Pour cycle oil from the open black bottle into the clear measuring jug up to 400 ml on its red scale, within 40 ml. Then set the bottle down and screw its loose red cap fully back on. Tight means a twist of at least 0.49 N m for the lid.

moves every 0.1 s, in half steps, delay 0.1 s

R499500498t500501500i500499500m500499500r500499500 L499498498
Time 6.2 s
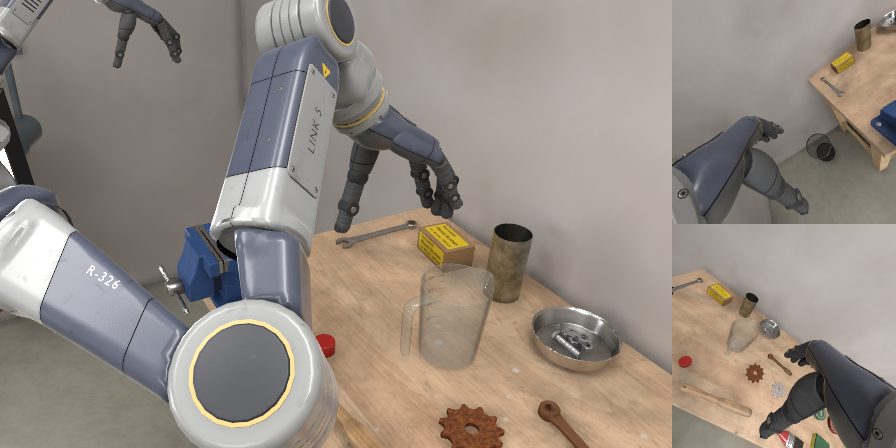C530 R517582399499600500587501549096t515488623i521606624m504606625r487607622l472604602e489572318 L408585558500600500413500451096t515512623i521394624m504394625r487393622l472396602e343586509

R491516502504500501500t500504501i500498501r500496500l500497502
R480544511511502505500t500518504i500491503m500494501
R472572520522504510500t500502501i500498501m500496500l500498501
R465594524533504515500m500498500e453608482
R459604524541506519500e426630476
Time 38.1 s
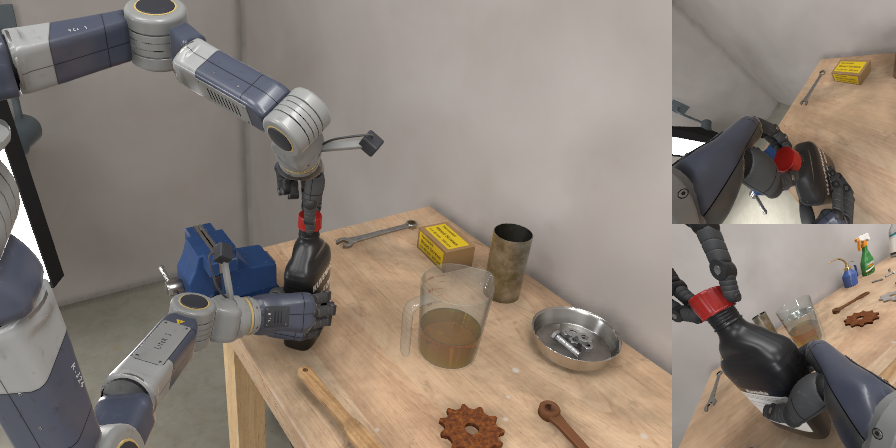C530 R494660464530540587595491471049t519508625i519572626m503571626r488569621l473567609e441635352 L494623467500600500500500400031t516477624i524432625m507431625r490457556l478458551e433556486

L497510497500500500500
L496510499
L496508499
L498506499
L499504498
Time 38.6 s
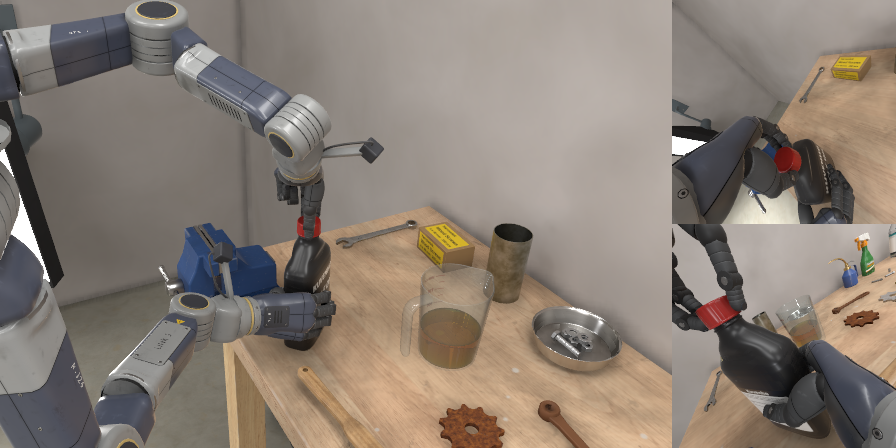C530 R494660464530540587595491471049t519508625i519572626m504571626r488570621l473568610e441635352 L493626467500600500500500400031t516477624i524432625m507431625r490457556l478458551e434558486

R498498499
hold
hold
L498504499500510500500
L498504499498544499500
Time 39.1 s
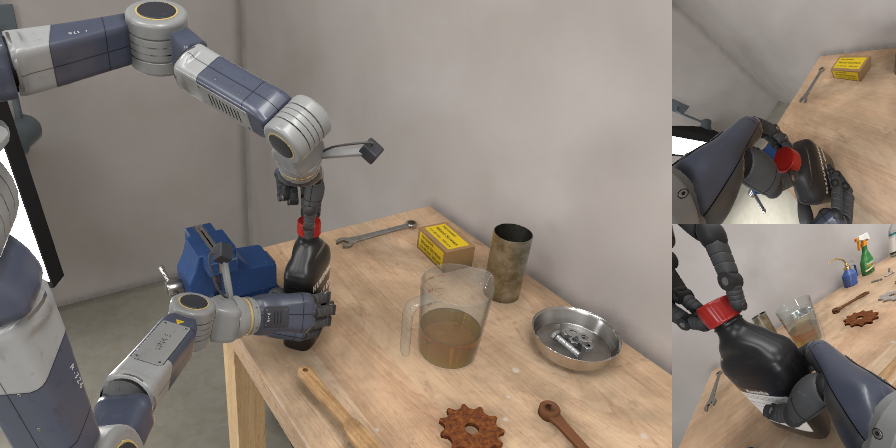C530 R494660464530540587595491471049t519508625i519572626m504571626r488570621l473568609e441635352 L493626466500600500499500400031t516477624i524432625m507431625r490457556l478458551e434558486

L499502502498576499500
L498502501500588500500
L496502501500592500500
L498502499498594499500
L498502499498594499500t503463486i497518495m498517494
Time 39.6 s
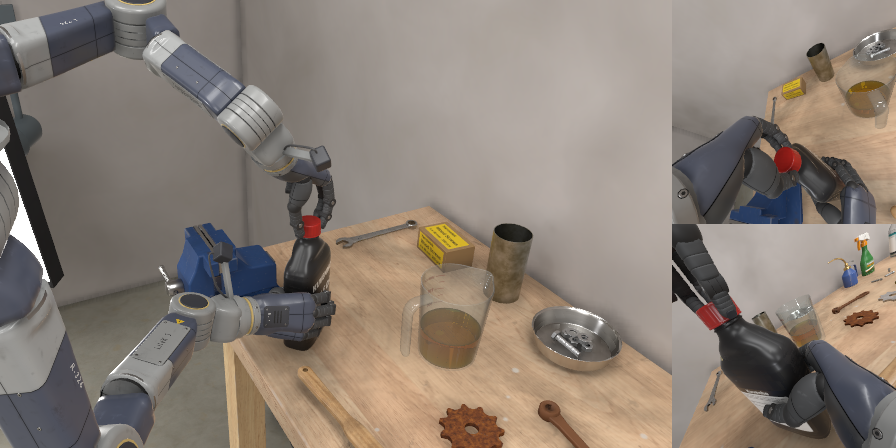C530 R494660464530540587595491471049t519508625i519572626m504571626r488570621l473568609e441635352 L493626467499600500432500426031t516477624i524432625m507431625r490457556l478458551e423555499

L498502499498592499500
L499502498498592499500
L499502498500594500500
L498502499498592499500
L501502498494586500500
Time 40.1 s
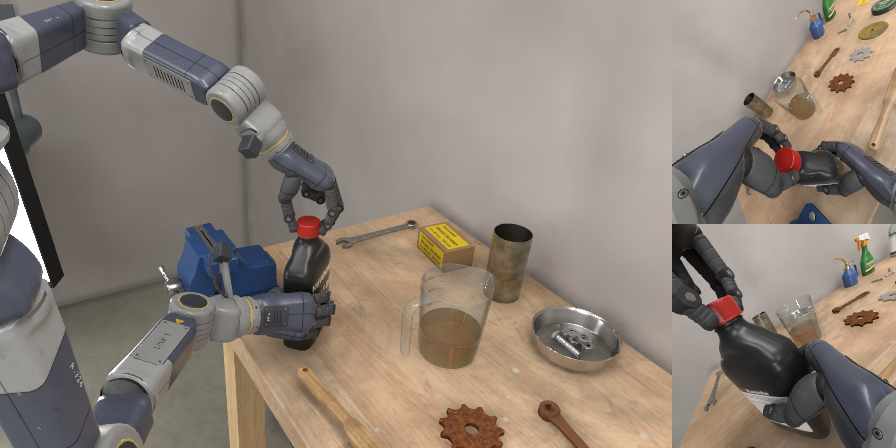C530 R494660464530540587595491471049t519508625i519572626m504571626r488570621l473568609e441635352 L493626466499600500400499505030t517477624i524432625m505432625r490457556l478458551e405557511

L501502498494586500500
L500502500501596498500
L500502500503600497500
L499504498501598498500t500463486i498519494m501516494
L499504496501594498500
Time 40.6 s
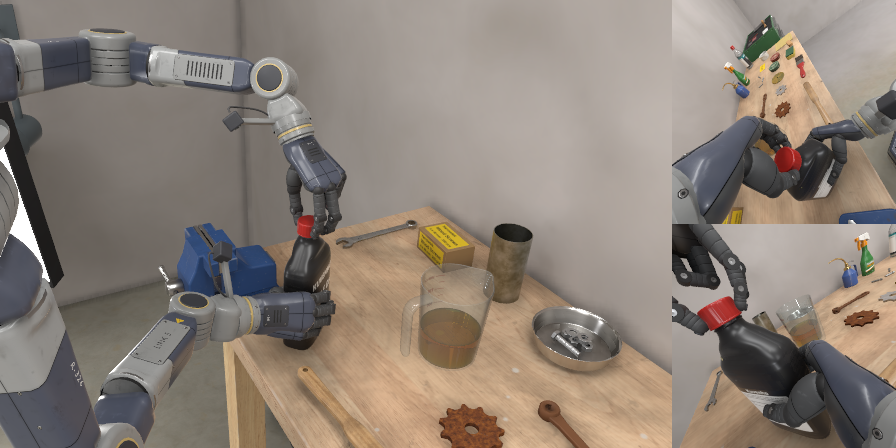C530 R494660465530540587595491471049t519508625i519572626m504571626r488570621l473568609e441635352 L494626467499600500440500580030t518477624i524431625m505432625r490457556l478458551e405573510

L499504498500594500500
L499502498500594500500
L499502498500582500500t499475492i498512496m499511496
Ri501472491r500495498l501498499 L499502498500546500500t500494499i499503499m500503499
Lt500501500i500499500m500499500
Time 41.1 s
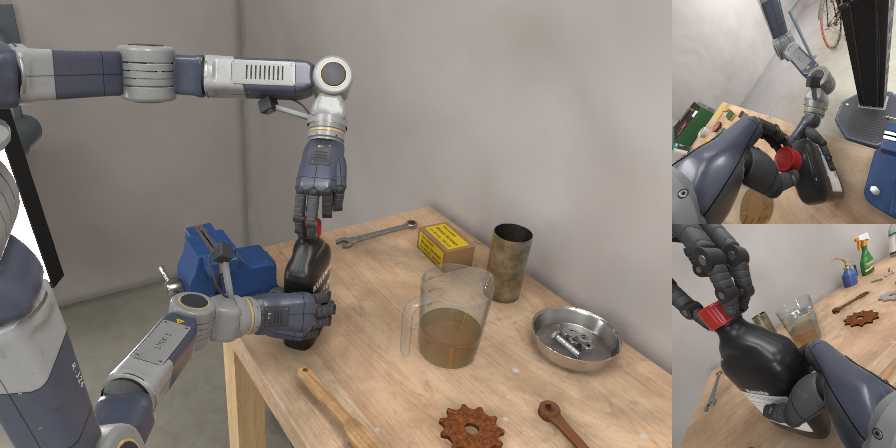C530 R494660464530540587595491471049t519508625i519572626m504571626r488570621l473568609e441635352 L494626466500600499515501599031t517477624i525431625m506431625r490457556l478458551e425574495

Lt500503500i500498500m500498500
L498500501502502501500t500503500i500497500m500497500
Rr500496499l501499500 Lt499505500i500495500m500495500r500500501l500500501
Lt498506500i499491500m500492500r500502504l501502503
Lt498504500i498492500m500494500r500503505l501502506
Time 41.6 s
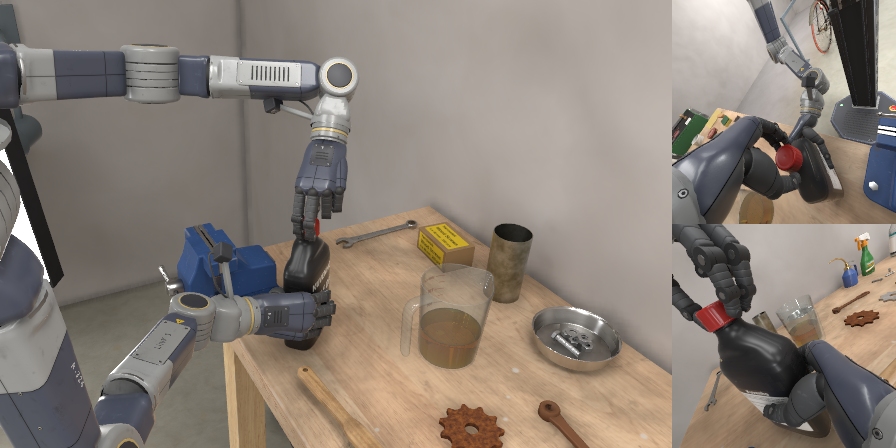C530 R494660464530540587595491471049t518508625i521572627m504571626r487570621l474568609e441635352 L494626467500600500518500598041t517482624i525426625m506426625r490457556l478458551e427574493

L497498497i499497500r500502506l500501503
Lt499500500l501502503
L496498499500488500500i500502500l501501503
L496500499500454500500r500500502l501501503
L496500499500422500500r500500502
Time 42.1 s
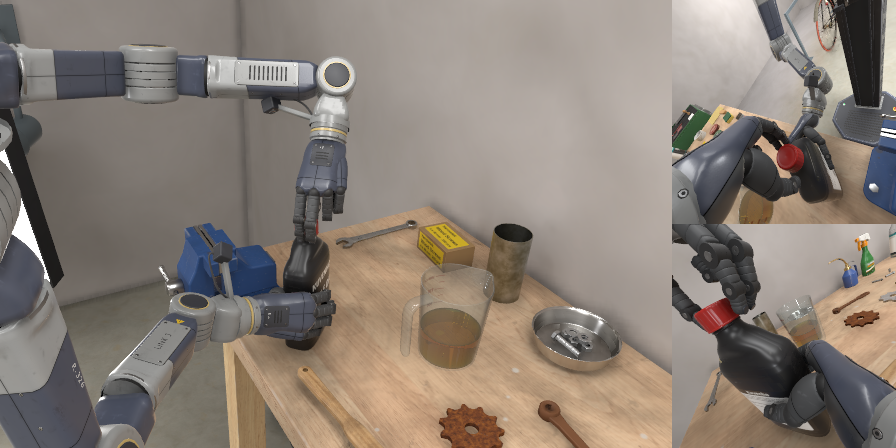C530 R494660464530540587595491471049t518508625i521572627m504571626r487570621l474569609e441635352 L494626467499600500510500600049t515485624i524421625m506422625r490460563l479461558e426574494

Rt500548487i500472492m500485495l500499500 L496498499500410500500r500500502l500500502
L496498499500410500500r500500502l500500501
L496498499500410500500
L497498497500408500500
L499498496500408500500
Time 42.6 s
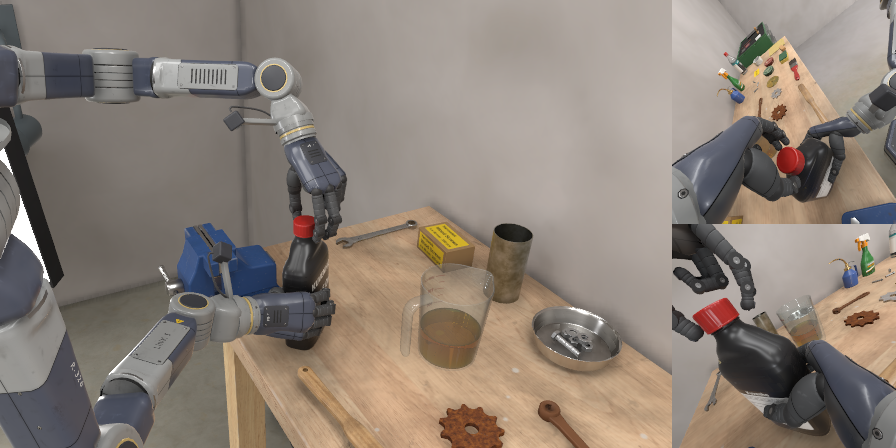C530 R494660465530540587595490471049t518508625i522572627m503571626r487570621l474569609e441635352 L494627467499600500438499579048t515485624i524422625m506422625r490460566l479461560e406580508

L499498496500410500500
L497498495500410500500
L497498497500410500500
L499498498500408500500
Rt501548487l499498500 L501498498501418498500t500495500i500505500m500505500
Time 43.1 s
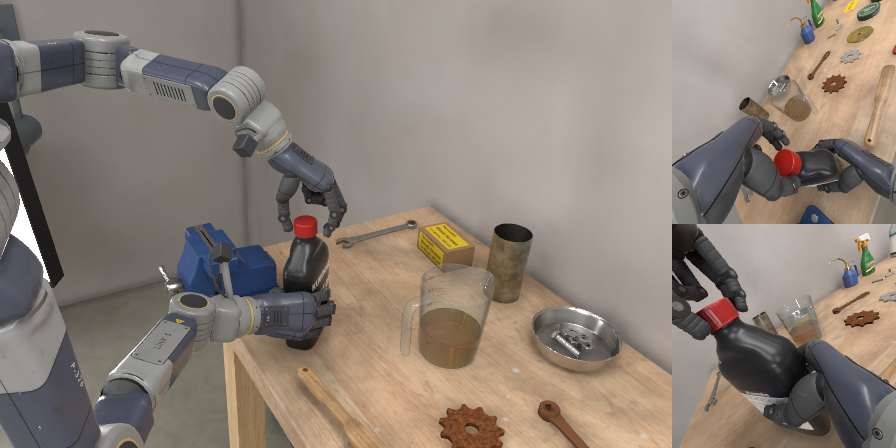C530 R494660465530540587595491471049t518508625i522572627m503571626r487570621l474569609e441635352 L493626467499600499400499496049t515485624i524422625m506422625r490460566l479461560e401574512

L501498498502454499500
L501498498t500495500i500505500m500505500
Lt500501500i500505500m500505500
Li500505500m500505500
Li500505500m500505500
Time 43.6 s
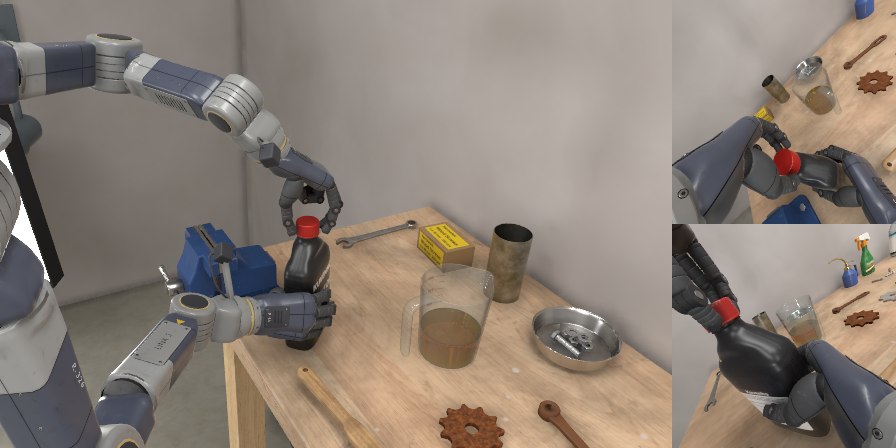C530 R494660464530540587595491471049t519508625i522572627m503571626r487570621l473569609e441635352 L493626467500600500406500467039t515483625i524429625m506429625r490460566l479461560e407575509

Li500505500m500505500
Li500505500m500505500
Li500505500m500502500
Rt502548487i498472491r501495499l500498500 L499502498i500505500m500499500
Lt501487498i499504499m500505498r500500499l500500499
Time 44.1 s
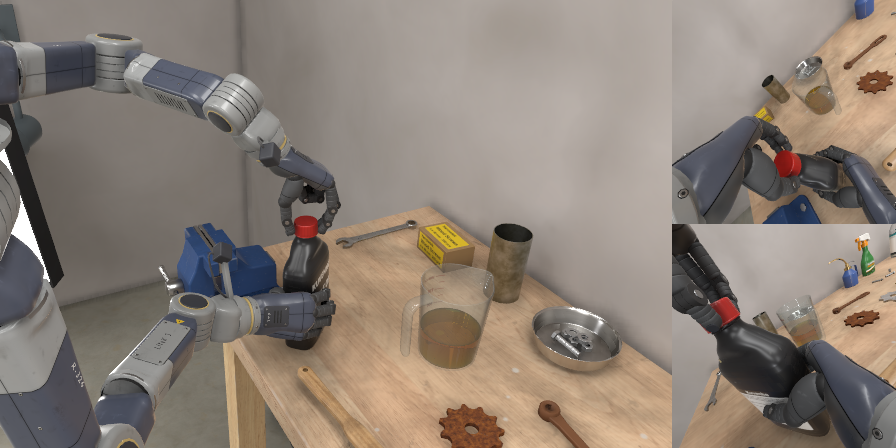C530 R494660464530540587595490472049t519508625i522572627m503571626r487570621l473569609e441635352 L494626467500600500406500467036t515485625i524435626m506434626r490460566l479461560e407574509

Lt502472494i498510497m500512496r500500497l501500498
L496502499t503462489i498515494m499517493l501500497
Lt502471493i498513495m499513495r500500497
Lt502470492i498514495m499515494r500500497l501500497
L498502499t503467490i497515495m500516493r500500497
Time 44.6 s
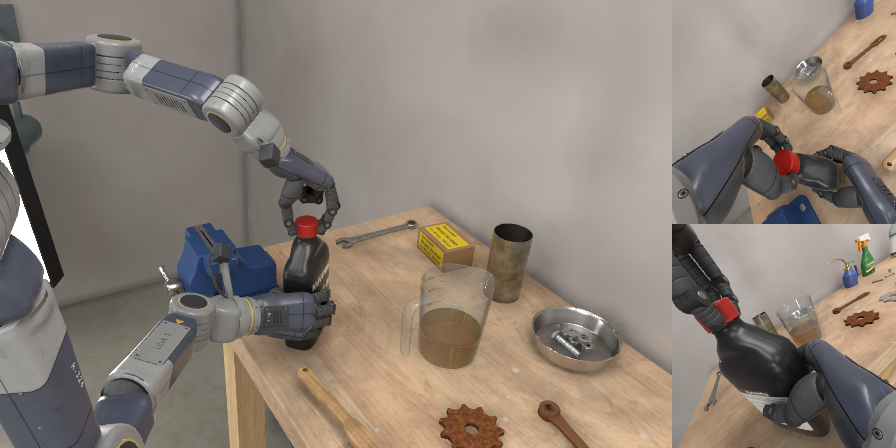C530 R494660464530540587595490472049t519508625i522572627m503571626r488570621l473569609e441635352 L493627467500600500406500467031t515481624i524436625m505434625r490460562l479461557e407575509

Lt503463488i497517494m500518492r500500497l500500498
Lt503463487r500500497l500500498
Li498518493l500500498
Lr500499498l500499498
hold
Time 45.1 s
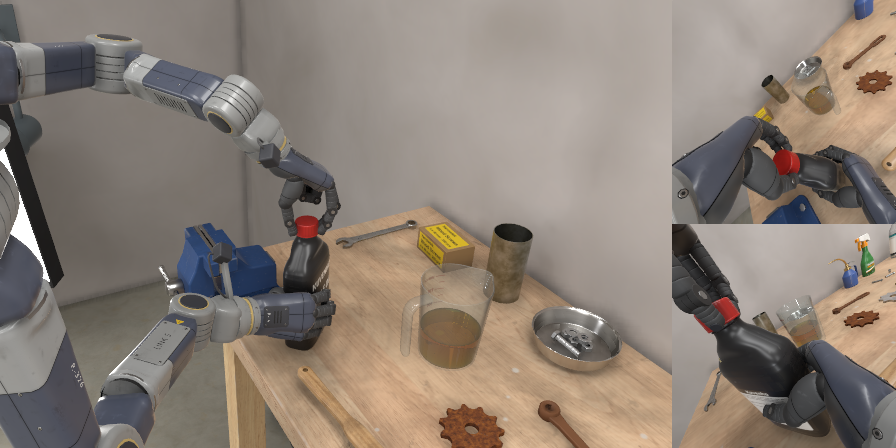C530 R494660464530540587595490472049t519508625i522572627m503571626r488570621l473569609e441635352 L494627467500600500405500467030t515480624i524436625m506434625r491460558l479461553e407575509

L498502499500510500500
L497504497499544502500r499499499l500499499
L497502497498576501500
L497502497498590499500
L497502497499592498500r500499499l500499499
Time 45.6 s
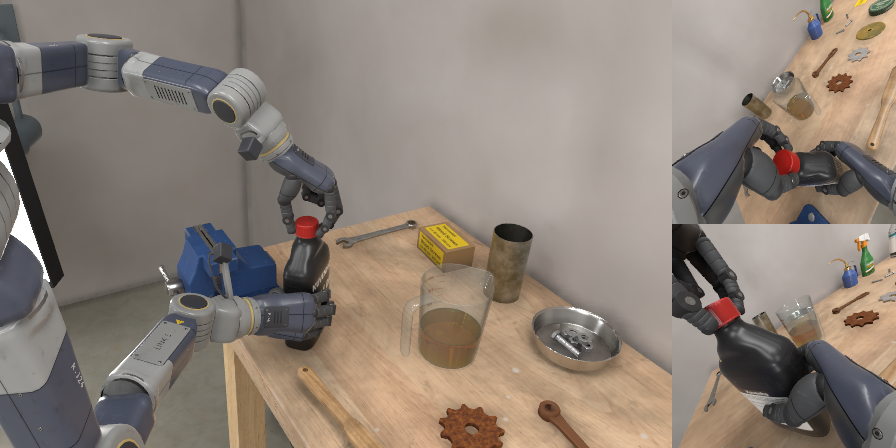C530 R494660464530540587595490471049t519508625i522572627m503571626r488570621l473569609e441635352 L493627466498600500400499506030t515480624i525436625m506434625r490459557l478459552e403575511

L497502497498590499500
L499502498498584499500
L499502496499566498500
L497502495499548498500
L495502497500542500500
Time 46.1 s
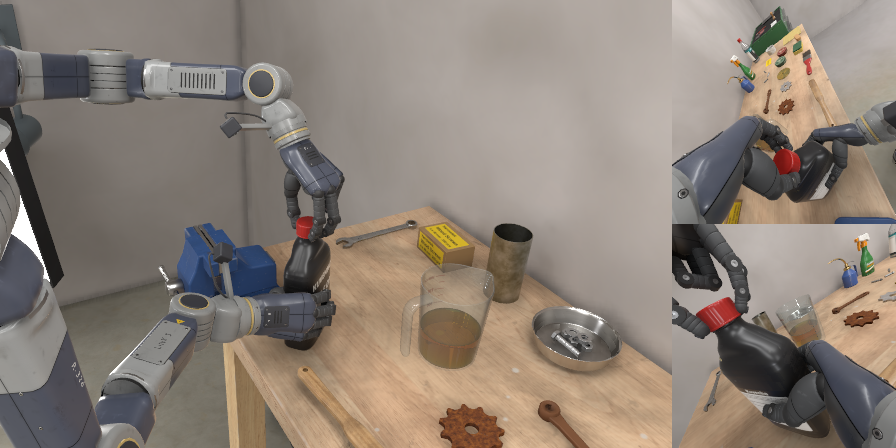C530 R494660464530540586595491471049t520508625i522572627m503571626r488570621l473568609e441635352 L493627466499600500427500568030t517480624i525436625m506434625r490458556l478458551e403581510

Rt502548487l501498499 L495502497500540500500
L497504495500540500500t496464487r500499500
L497504497500540500500
L495502497500542500500t492464487
Rl500500501 L495502495500542500500t490464487
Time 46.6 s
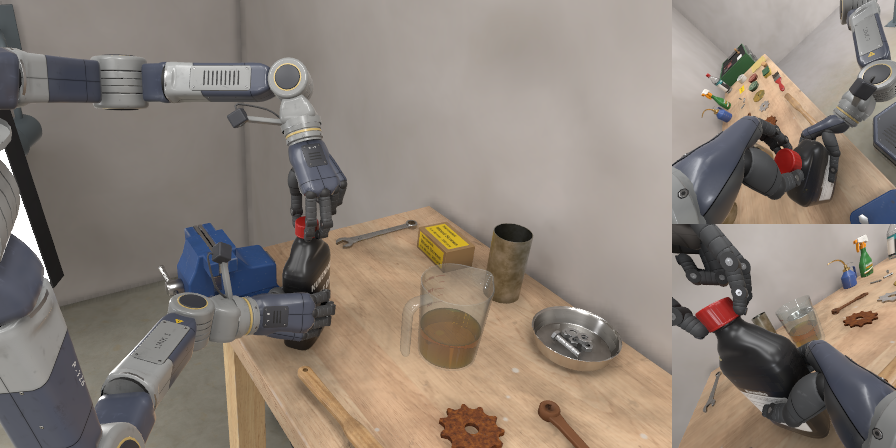C530 R494660464531540586595490471049t520508625i522572627m503571626r488569621l474568609e441635352 L493627466500600500459500591029t524480624i524435625m505437624r490457556l478458551e410582506

L495502495500542500500
L495502497500542500500t487464487m501514493
L493504496500544500500
R499498498499496502500i498471491l500498499 L493502496500540500500t483464487m501513494
L495502497499530502500t481463487m500512495
